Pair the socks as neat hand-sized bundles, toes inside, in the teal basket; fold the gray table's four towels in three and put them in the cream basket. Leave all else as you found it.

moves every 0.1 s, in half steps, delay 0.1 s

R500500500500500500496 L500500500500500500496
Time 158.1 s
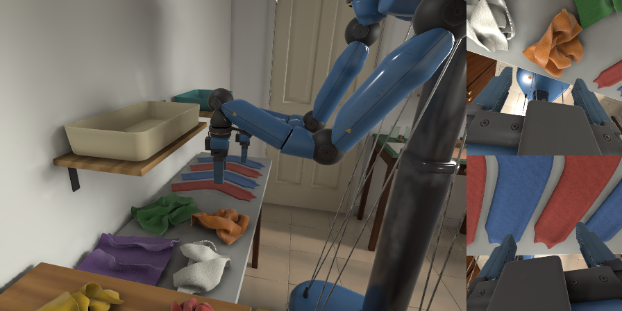C521 R518624560500600500505500600094e588566522 L493592438500600500505500600094e565558414

R500498496500498502500 L504500502500504502500
R499494492499496506492 L509498505502510504492
R498490482497494510500 L515500508503514506500
R497486474499494512496 L526500511505516507496
R498482464500494514500 L534502516505518509500
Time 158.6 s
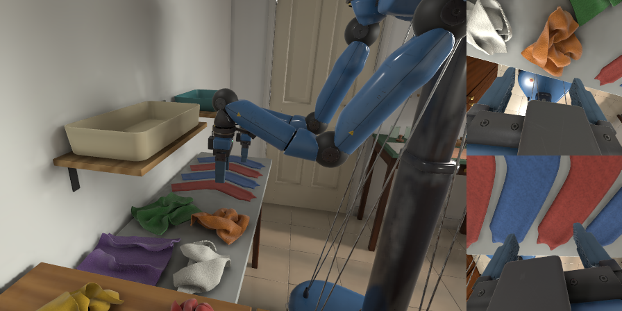C521 R517622556493600499501501600082e592567519 L496592440496600502515498599082e570560413

R497476456498492514496 L541502519505518509496
R496472450498492514500 L549502522505520509500
R495470444498492516496 L553502526505520509496
R495470438498490516500 L558504529505522511500
R494468434496490517496 L562504529505522511496
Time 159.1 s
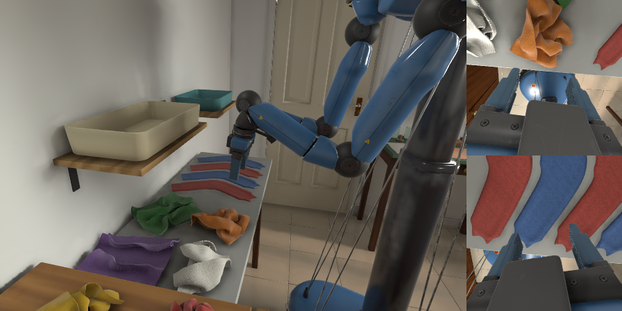C521 R516615542479598497493502600074e601570513 L510593447487599509534496594074e584567411

R494464434496490517500 L566502530505522511500
R494464432498490516496 L566502532505524509496
R494464432498490516500 L566504532507524509500
R494464432496492517496 L564504531507522511496
R494466434496492517500 L562502529505522511500
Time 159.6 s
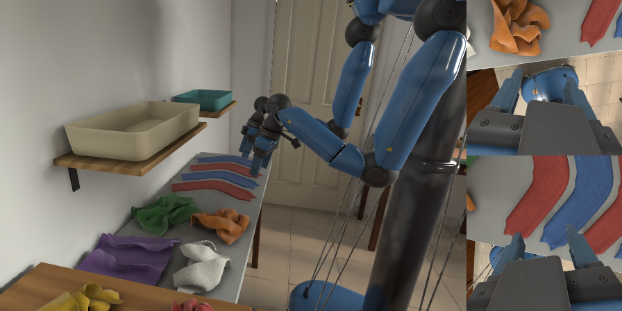C521 R514604521463592491483502598062e610571508 L530594456478596519556496583062e601571405

R495468438498490516496 L560502529505522509496
R495468444498490516500 L556502528505522509500
R496472448496492517496 L549502524505520509496
R494476454496492515500 L543502521507518507500
R495480462497492512496 L536502518505518507496
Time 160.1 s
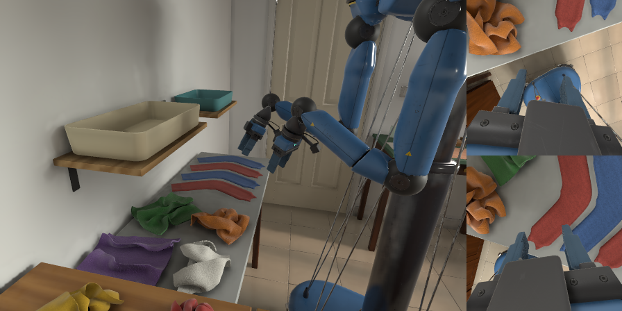C521 R513596507451586486474501597050e616571506 L544594463474592528571498570050e612571397

R497484472499492512500 L526502515505518507500
R498488482499494512500 L517500510505514507500
R499494490499496508500 L509498505502510504500
R500498496
L500500500
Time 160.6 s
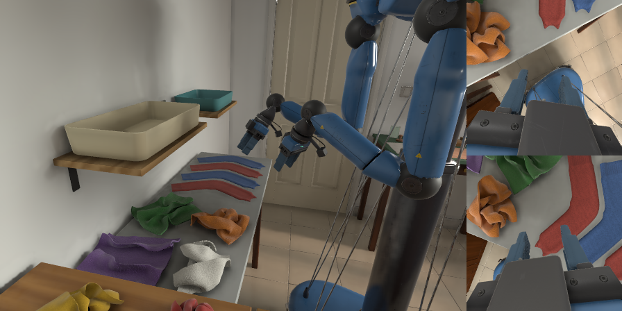C521 R512594503445582483470500596050e620571506 L547594465473591533578500563050e615571394

hold
hold
R500504500 L500504500
R500514500e500514500 L500514500e502514498
R502528500e500532500 L500528500e502532498
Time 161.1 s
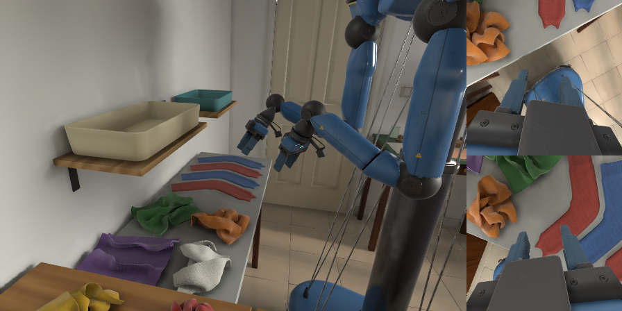C521 R512595503445582483470500596050e620572506 L547596465473591533577500563050e616572394

R500540500e500542500 L500540500e502542498
R500548500e502542500 L500550500e503542496
R500548500e502540500 L500550500e503540496
R500542500e502540500 L500542500e502540498
R500538500e500540500 L500536500e500540500
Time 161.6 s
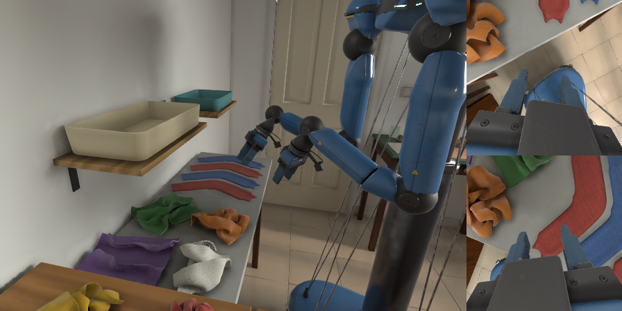C521 R512609503445582483470500596050e620583506 L547610465474591533577500563050e616583393

R500540500e500540500 L500540500e502540498
R500540500e500540500 L500540500e502540498
R500538500e500540500 L500538500e500540500
R500536500e500540500 L500536500e500540500
R500538500e500540500 L500538500e500540500
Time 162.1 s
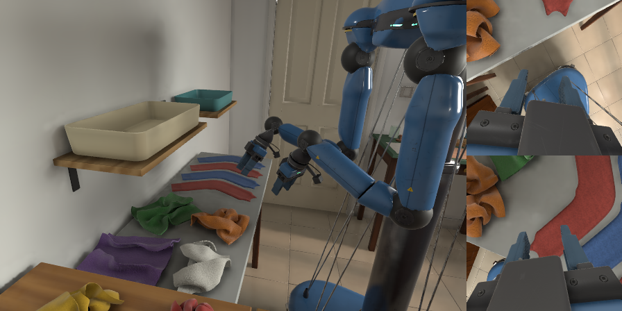C521 R512620503445582483470500596050e620595506 L547621465473591533577500563050e616594393

R500538500e500540500 L500538500e502540498
R500532500e498540500 L500532500e500540500
R500520500e496534500 L500520500e498534502
Re498518500 Le498518502
hold
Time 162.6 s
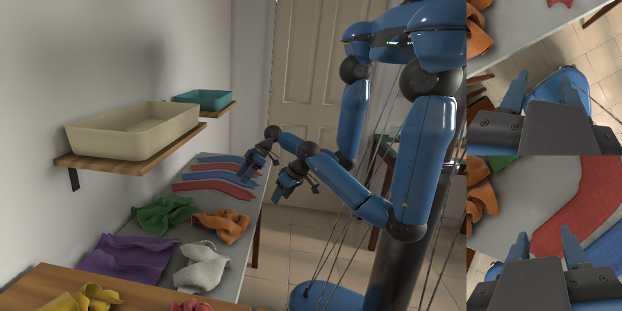C521 R512626503445582483470500596050e620604506 L547626465473591533577500563050e615603394

hold
hold
hold
B500497500
B502490500
B503480500
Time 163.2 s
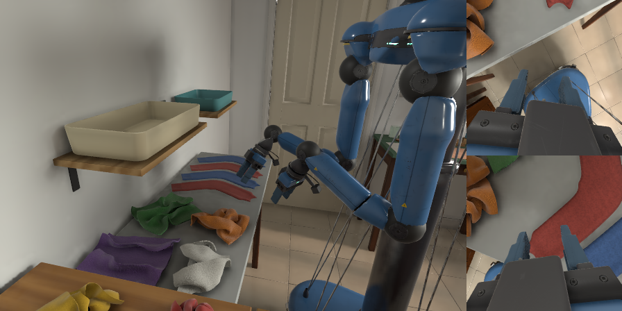C521 R512626505445582484471499596050e619603508 L547626467473591533577500563050e615603396

R501502506498500500500 B505471500
B506462500
R499502506 B507455500
B508449500
B509445500
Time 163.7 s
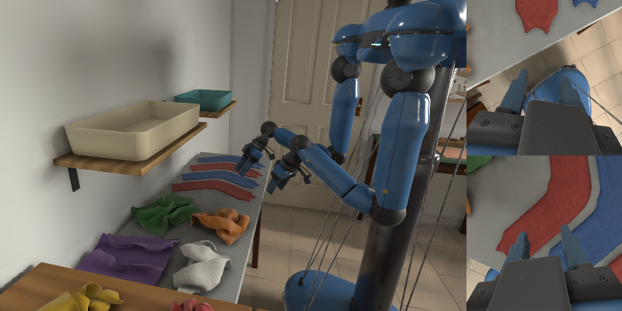C521 R509626530445582483471500596050e617603530 L544626492474591533577500563050e613603418

B509441501
B510439501
B510438500
B510439500
B509442500
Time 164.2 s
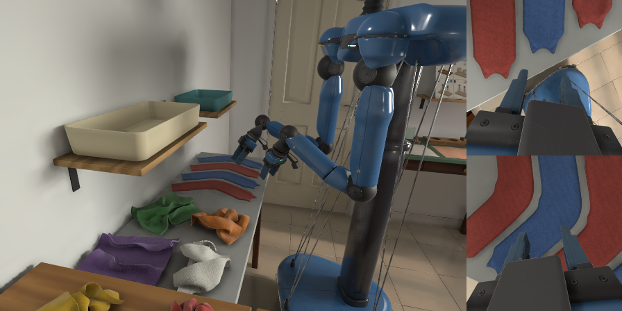C521 R506626561445582483470500596050e613603564 L540627523473591532577500563050e609603452

B508446500
B508450500
B507456500
B506464500
B504473500
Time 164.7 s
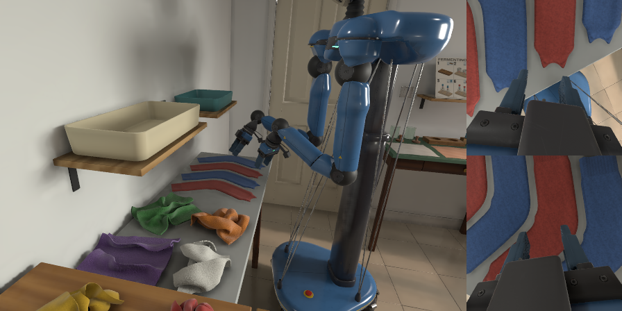C521 R503626588445582483470500595050e610603590 L538627549474591532577500563050e606603478

B503481500
B501491500
hold
hold
hold
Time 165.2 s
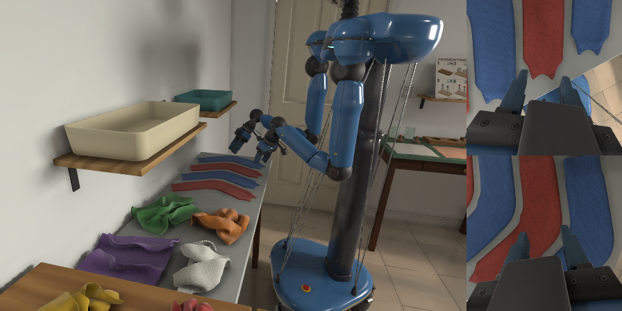C521 R502626592445582483470500595050e610603595 L537626553473591533577500563050e606603483

hold
hold
R492500499 L498500504500498500500
R483502494 L498502502498496498500
R468504488 L496504502498496498500
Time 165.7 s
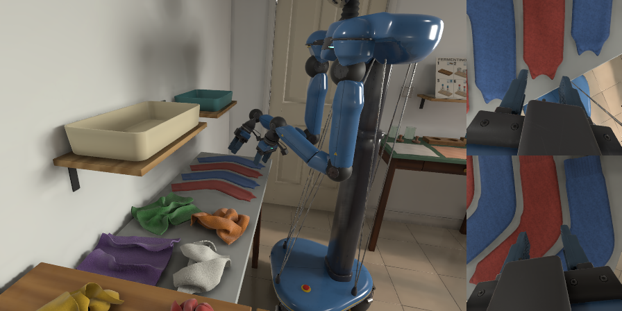C521 R500626592445582483470500596050e608603595 L537627554473591531576500565050e605603483

R456504485500500502497 L495506507498496498497
R446506484 L491506511498494498500
R437508481 L491508511
R433510478 L491510511498496498500
R431510476 L490510513498494498496
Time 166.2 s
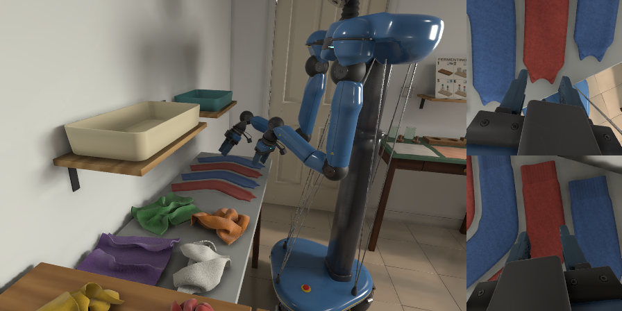C521 R483629586445581483470500596047e594603596 L534629557474592528573500568046e602603486

R429510478498500502500 L490510513
R431510480 L491512511500496500500
R437512479 L491512511500496498500
R444512483500500500497 L491512511498496498500
R454510487 L493512507
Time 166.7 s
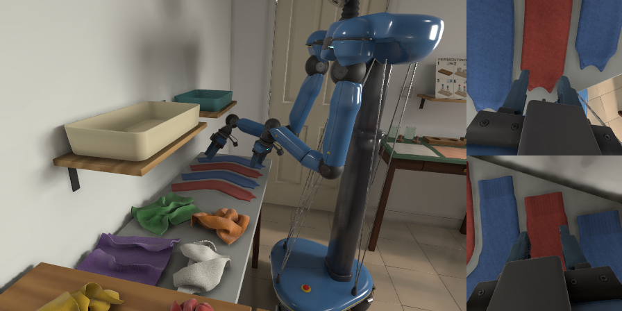C521 R466632581444581482470500596047e578599594 L532632560474593526570500571046e599603489

R465512490 L495512507500500500497
R471514491 L497514504502500500497
R473516491 L497518504
R475518493 L497520504
R477520495 L497518504
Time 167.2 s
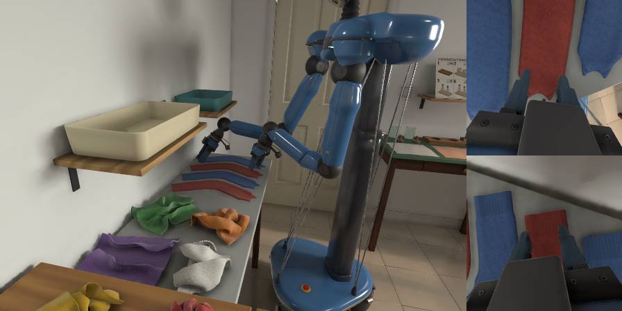C521 R458636578444581482470500596044e570596593 L531637561474593526570500571043e599603490

R479518494 L497518504
R483516496 L496516502
R488512497 L498512502
R494508499 L498508502
R498504498 L500504500
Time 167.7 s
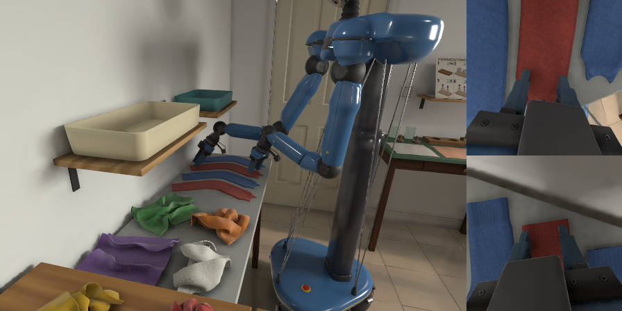C521 R453641577444581482470500596044e566594593 L530641562474593526570500571043e599603490

hold
R500498500
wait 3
R500502500 L500502500
R500504500 L500504500
R500506500 L500508500
